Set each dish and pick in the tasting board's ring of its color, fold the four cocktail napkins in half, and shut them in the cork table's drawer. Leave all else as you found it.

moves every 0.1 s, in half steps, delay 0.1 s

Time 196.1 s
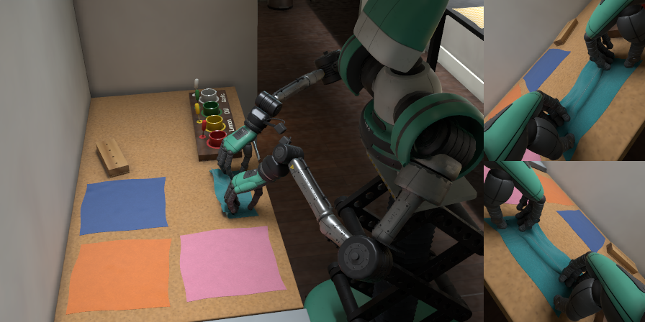C534 R492737589494600497412493453028t516527624i521570625m504570625r488569622l472571610e571691667 L498737549492600502598508480027t515473623i521431625m504431625r487432621l472429609e563712469

R496504499502500498500t500480499 L496502501t500520499m500494500l501494500
R496502499t499485499 L496502501498500498500r500498500
R496502499t499500501i500497500m500499500r500497500l500496500 L494502499t500499501i499503500m500502500r500504500l500503500
R494502499t499516501i500493500m500497500r500494500l500494500 L494502499t500486501i499507499m500504499r500507500l500507500
R494504497t500527499i500489499m500495499 L494500499t501477500i499510499m500506499l500506500
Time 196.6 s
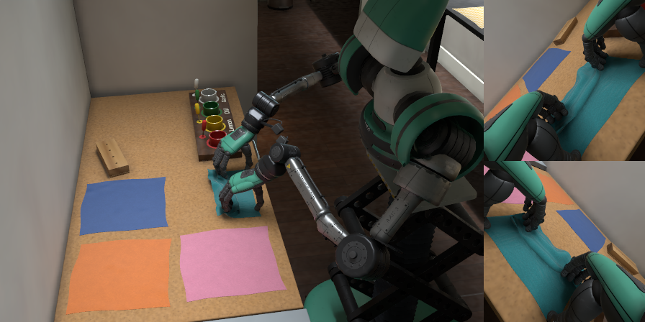C534 R490737588494600498412494453059t516504623i521579625m504579625r488579622l472581609e569692666 L496737549494600501598506479059t515495623i521421625m504421625r487421621l473419609e562712470

R492504497t500527497m500495499 L490502499
R490504499t501520497i500493498m500495499r500497500l500496500 L488502500t501484499i500505500m500504500r500503500l500503500
R490500499500500500500t500508499i500495499m500494500r500493500l500493500 L490500501t500494499i500504500m500505500r500506500l500506500
R492500497t500499501i500497500r500492500l500492500 L494500501500500500500t499498500r500507500l500507500
Rt499495502i500499501m500496501l500493500 L496500499t499502500m500504500r500507500l500507500
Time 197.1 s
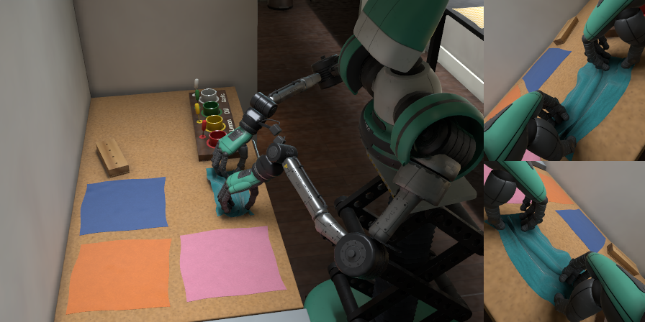C534 R489737588495600498412494453022t516532622i521566624m504571624r488571622l472573609e568694665 L494737549494600501598506479028t516473623i520432624m504429624r487429621l472427609e561712470

R498502500r500495500l500495500 L498500500t499503501m500503501r500505500l500505500
Rt499495502m500498501r500496500l500496500 Lt499503501i501500501
R500502500m500498500r500496500l500497500 L500502500t500503501r500502500l500502500
Rt499496501l500497500 L500502500i500501501m500501500r500502500l500502500
Ri500499501m500498500r500498500 Lm500502500r500503500l500503500
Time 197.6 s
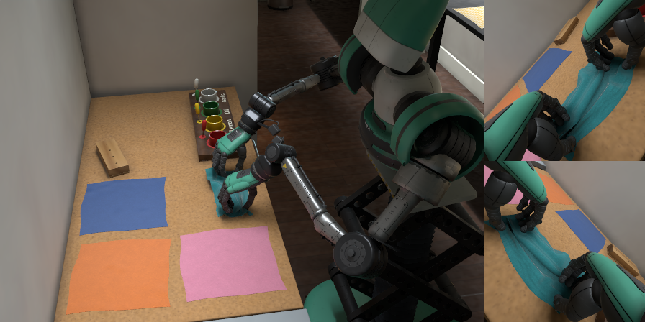C534 R488737587495600498412494453021t516530623i521565625m504567625r488562622l472564609e568694664 L494737549494600501598506480026t516474623i521433625m504433625r487437621l472435609e561711470

hold
Rr500499500l501499500 Lt499502501i500501500r500502500
Ri500499500m500499500r500498500l501498500 Lm500501500l500501500
hold
R500500502t499493501i500503500m500503500r500504501l499504501 L500500500t499505500i500497500m500497500r500495501l500496500
R500496502t499488501i500511500m500510500r500510500l500513501 L500496500t499509500i500490500m500490500r500486501l500488501
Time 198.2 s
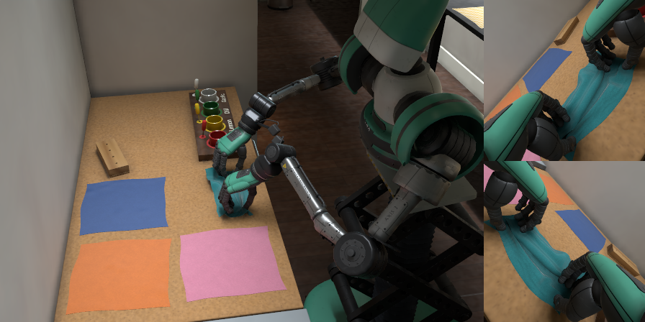C534 R488737587495600498412494453019t516530623i521564625m504565625r488559622l473561609e568694664 L494737549494600501598506479024t516474624i521435625m504435625r487440621l472438609e561711470

R500488502t499485501i500515500m500515500r500521500l499518501 L502488500t499512500i500486500m500485500r500481500l500482500
R500480500t500487501i500513500l499516499 L502480500i500488500l499484500
R498476498500500498500r500511500l500510499 L500476500r500491499l500490499
R496476497t500497500r500504500l501505499 L496476501500500498500
R490480499503500496500 L492478501501500496500
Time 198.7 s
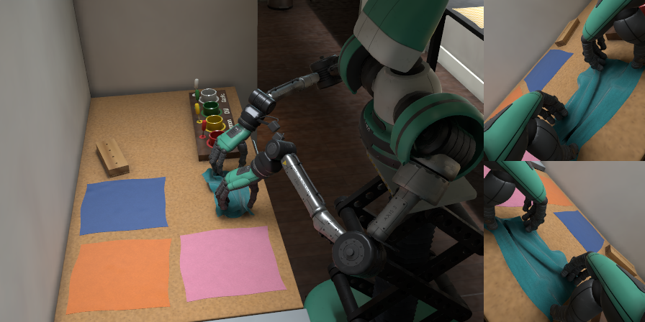C534 R488734588495600498412495453050t515514625i521580626m504579625r488580622l471581609e567693665 L494734549494600501598506480050t514486624i521420625m504420625r487421622l471419610e560711471

R486482498503500496500 L488482500499500492500l501499500
R484486496503500494500 L486486500499500492500
R488488496 L488488502499500494500
R492492499503500496500 L492490501
R496494499 L496494501498500498500
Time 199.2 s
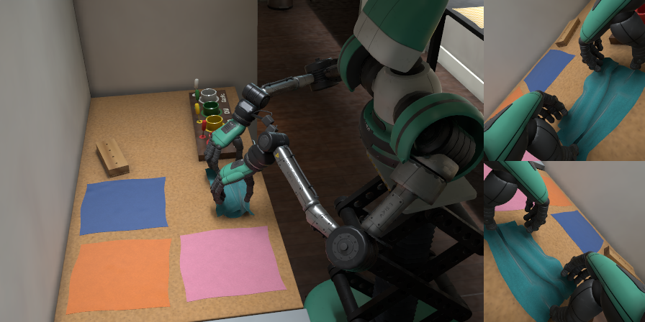C534 R485730587499600500412499453052t515513624i521580626m504580625r488581622l473583609e562695662 L491730550499600501598501480052t514486624i521420625m504420625r487419621l473417609e556709473

hold
R498498500
hold
hold
hold
R502500498500502500500t500507500i500494500m500495500r500494500l500494500 L501494492500502500500
